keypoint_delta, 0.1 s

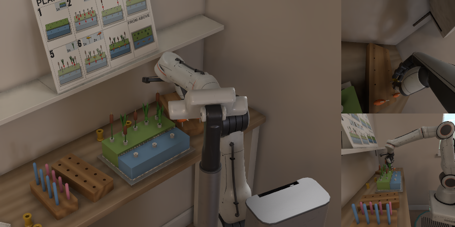R 87 1212 1749, 27 96 -2, 31 -6 95, 7, tips 22 51 176, 34 78 178, 9 81 178, -14 57 89, -30 56 81. Base. Camera 1292, 0 58 81, 100 0 0

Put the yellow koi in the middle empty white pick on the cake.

R503488497497502510493502496t501509498i498495498m500496499r500500496l501501497 B500500500
